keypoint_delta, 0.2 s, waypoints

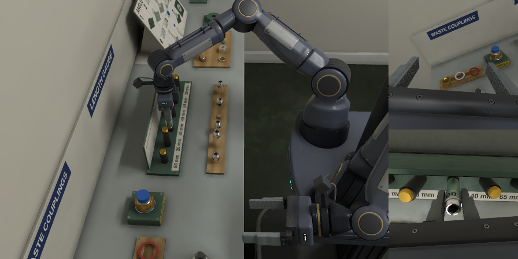R -141 954 938, 0 100 0, -3 0 100, 24. L 84 726 395, -97 21 15, 22 43 88, 110. Base. Camera 1047, -4 74 67, 100 5 0

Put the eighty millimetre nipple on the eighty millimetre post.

R500500500496501510504501488 L500500500500500500500500500 B500500500
